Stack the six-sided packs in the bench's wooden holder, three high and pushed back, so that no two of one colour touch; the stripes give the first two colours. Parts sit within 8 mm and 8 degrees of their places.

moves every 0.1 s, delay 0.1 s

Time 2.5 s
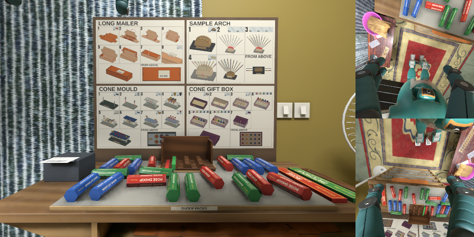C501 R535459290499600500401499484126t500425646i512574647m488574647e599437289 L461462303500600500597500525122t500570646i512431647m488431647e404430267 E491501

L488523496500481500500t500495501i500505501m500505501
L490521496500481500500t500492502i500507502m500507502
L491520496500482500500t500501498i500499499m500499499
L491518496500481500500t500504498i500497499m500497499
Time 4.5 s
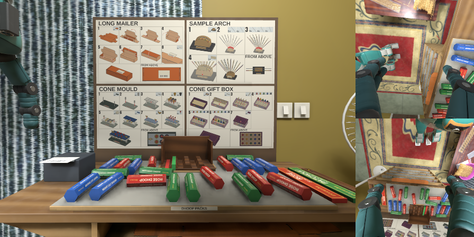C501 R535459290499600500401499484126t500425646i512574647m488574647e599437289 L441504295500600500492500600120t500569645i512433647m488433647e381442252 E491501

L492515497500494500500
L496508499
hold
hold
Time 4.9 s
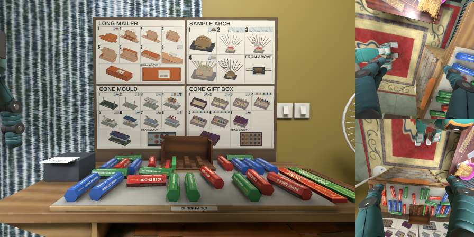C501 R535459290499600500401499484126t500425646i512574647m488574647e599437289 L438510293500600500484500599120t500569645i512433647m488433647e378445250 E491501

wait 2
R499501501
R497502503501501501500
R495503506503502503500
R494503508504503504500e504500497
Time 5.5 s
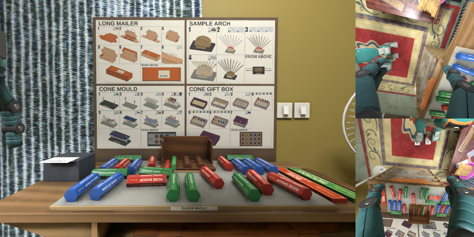C501 R534459291498600501401498485126t500425646i512574647m488574647e599437289 L438510294500600500484500599120t500569645i512433647m488433647e378445250 E491501

R492504510504504506500e506499495
R490505513506505507500e506499495
R489505516507505508500e507500495
R487505519508505509500e506500495
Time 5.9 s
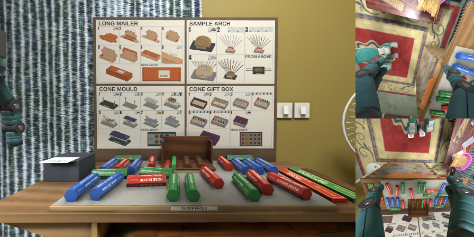C501 R530461296489599509401490491126t500425646i512574647m488574647e601437288 L439509294500600500484500599120t500569645i512433647m488433647e378445250 E491501

R486505522510505510500e507500494
R486504525512505511500e509501493
R487502527513504512500e510501492
R487500529514504512500e511501491
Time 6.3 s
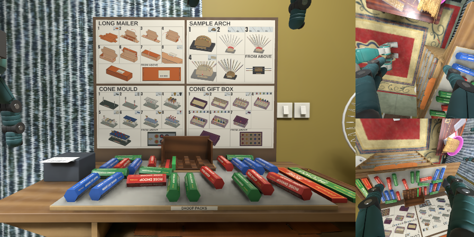C501 R523463306476594525403476495126t500425646i512574647m488574647e604437285 L439509294500600500484500599120t500569645i512433647m488433647e378445250 E491501

R487498531515503513500e512501490
R488496531516501513500e512502490
R489493530518500513500e513502489
R490491528519499513500e514503488
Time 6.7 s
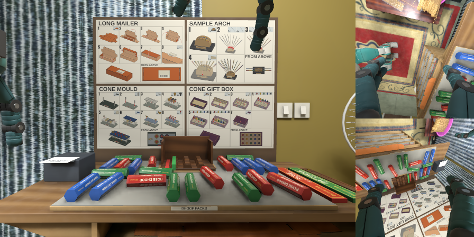C501 R517461320461580546409460491126t500425646i512574647m488574647e609437281 L439509294500600500484500599120t500569645i512433647m488432647e378445250 E491501

R491488525520496513500e514504487
R491486521520494513500e514505487
R491485516521492512500e514505486
R491484509521490511500e514505486
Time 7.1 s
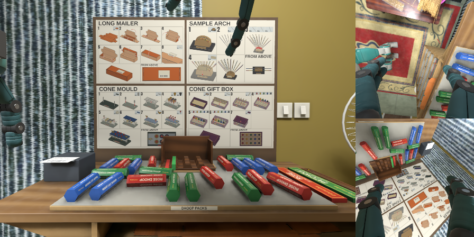C501 R513455331444555563419449472126t500425646i512574647m488574647e614439277 L439509294500600500484500599120t500569645i512433647m488433647e378445250 E491501

R492485501521487510500e515507485
R492485494522485509500e515507484
R492484488524483507500e513507485
R490481481525481505500e509506488
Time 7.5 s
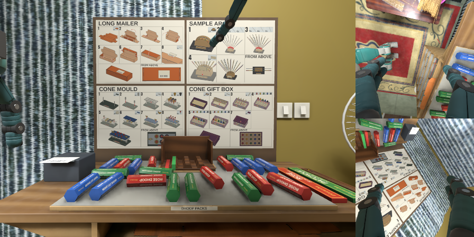C501 R508448331426525562435453441126t500425646i512574647m488574647e620441270 L438510294500600500484500599120t500569645i512433647m488432647e378445250 E491501

R484481476523480505500e505504494
R477484472518478505500e499501503
R473489468514476503500e494499509
R475498465511475500500e493498510 L500500500
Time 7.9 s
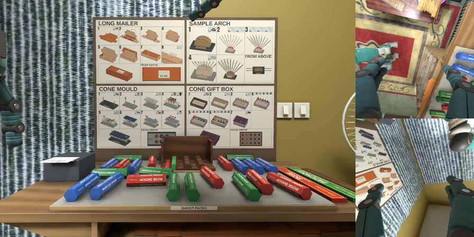C501 R500440319409502540461472412126t500425646i512574647m488574647e623443268 L439509294500600500484500599120t500569645i512433647m488432647e378445250 E491501

R479509463509475496500e493500511
R484516461508475493500e493500511
R490527463507476488500e493500510
R495535466506477485500e492499510
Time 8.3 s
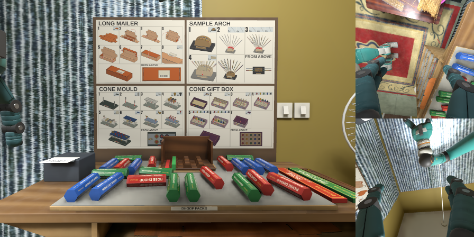C501 R492445301400506505495486401126t500425646i512574647m488574647e620442272 L439509293500600500484500599120t500569645i512433647m488432647e378445250 E491501

R501541471506479482500e493500510
R507545475506481479500e492500510
R513548482505484477500e491500510
R517550489505487476500e492501510
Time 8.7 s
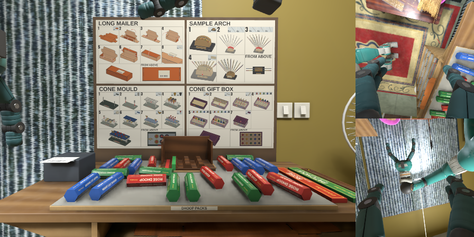C501 R493464289409534477521492403126t500425646i512574647m488574647e617442276 L439509293500600500484500599120t500569645i512433647m488433647e378445250 E491501

R522549495505489474500e492499509
R525547501506492474500e492498508
R527543506507494474500e492500509
R529539511507497475500e493501508
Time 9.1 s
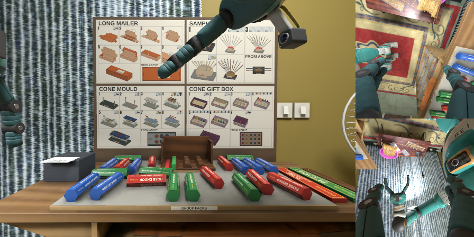C502 R504486287432567470532490406126t500425646i512574647m488574647e614443280 L439509293500600500484500599120t500569645i512433647m488433647e378445250 E491501

R530535515507499476500e494501507
R531530517508500476500e493500507
R529525518508501478500e493500507
R527520519508503480500e494500506
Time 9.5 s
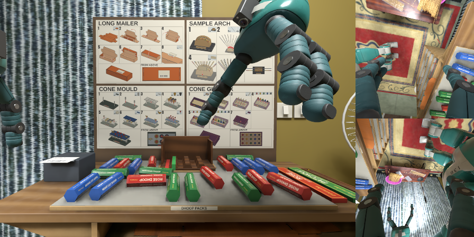C502 R518501294461589477529489405126t500425646i512574647m488574647e611443283 L439509293500600500484500599120t500569645i512433647m488433647e378445250 E491501

R525516519508503482500e495502506
R523513519508503484500
R521510517508504486500
R518506515507504488500
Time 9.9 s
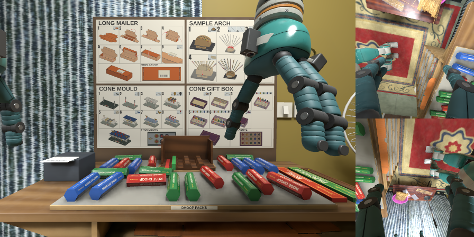C502 R529507303484598489522493403126t500425646i512574647m488574647e609444286 L439509293500600500484500599120t500569645i512433647m488433647e378445250 E491501

R515505513506503490500e497502504
R512504511505502492500
R509503508504502494500
R507501506503501496500
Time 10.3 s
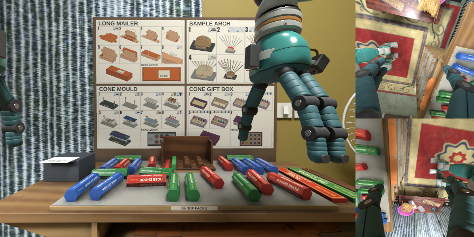C502 R536510308497600498517499402126t500425646i512574647m488574647e608444287 L439509293500600500484500599120t500569645i512433647m488433647e378445250 E491501

R504500503501501498500
hold
hold
hold
B504499499
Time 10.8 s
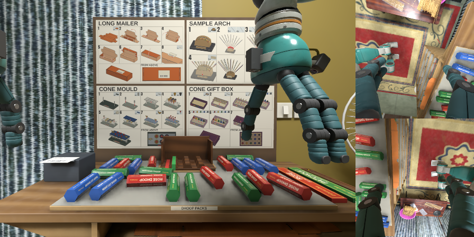C501 R537510310500600500516500401126t500425646i512574647m488574647e607444287 L439509293500600500484500599120t500569645i512433647m488433647e378445250 E491501

B513498495
B525496491
B538493487
B548491484
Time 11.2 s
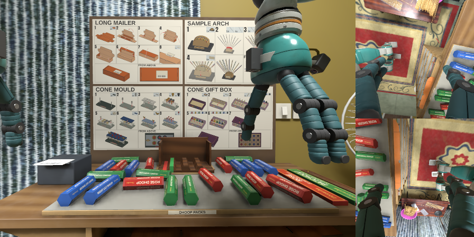C501 R537510310500600500516500401126t500425646i512574647m488574647e607444288 L439509293500600501484499599120t500569645i512433647m488432647e378445251 E491501

R500501503500500500500 B556490480
B561489478
B563489478
B562489479
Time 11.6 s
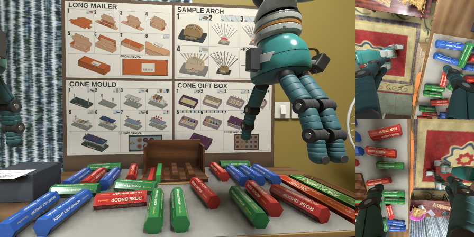C501 R537510310500600500516500401126t500425646i512574647m488574647e607444287 L439509293500600500484500599120t500569645i512433647m488432647e378445250 E491501

B557489480
B550490482
B541492485
B530495490
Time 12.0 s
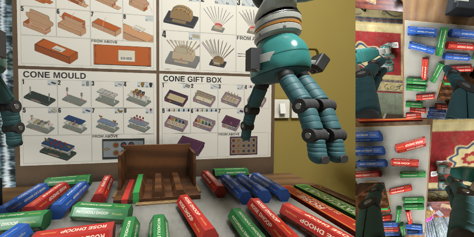C502 R537510310500600500516500401126t500425646i512574647m488574647e607444287 L439509293500600500484500599120t500569645i512433647m488433647e378445249 E491501

R500499497 B518497494
hold
hold
hold
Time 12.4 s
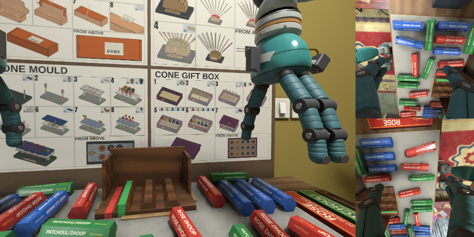C502 R537510310500600500516500401126t500425646i512574647m488574647e607444286 L439510293500600500484500599120t500569645i512433647m488433647e378445249 E491501

hold
hold
hold
hold
